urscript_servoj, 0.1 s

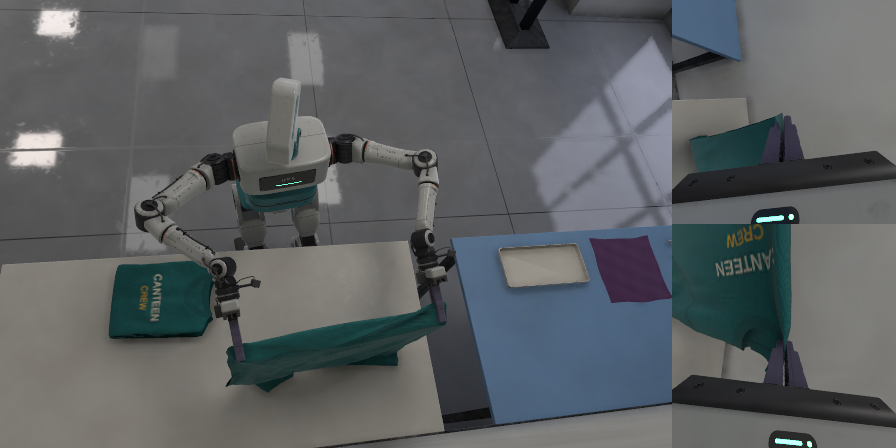R joints 120 48 -106 92 55 -50 -29, 718 -269 1202, 93 0 -37, 37 0 93, 4. L joints 122 52 -118 83 -120 35 145, 747 368 1166, 93 3 -37, 37 1 93, 3. Torso joints 327. Base. Camera 969 -224 2587, -39 22 -90, 26 96 12
servoj([2.0895, 0.8300, -1.8419, 1.6014, 0.9592, -0.8724, -0.5076]) # right
rq_move(247) # right
servoj([2.1259, 0.9082, -2.0581, 1.4434, -2.0994, 0.6134, 2.5242]) # left
rq_move(248) # left
set_torso([0.327])
set_base([0.000, 0.000, 0.0000])

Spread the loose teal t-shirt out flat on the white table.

servoj([2.1045, 0.8652, -1.8657, 1.6989, 0.9788, -0.9301, -0.4648]) # right
rq_move(255) # right
servoj([2.1472, 0.9651, -2.0746, 1.5249, -2.0459, 0.6621, 2.4725]) # left
rq_move(243) # left
set_torso([0.329])
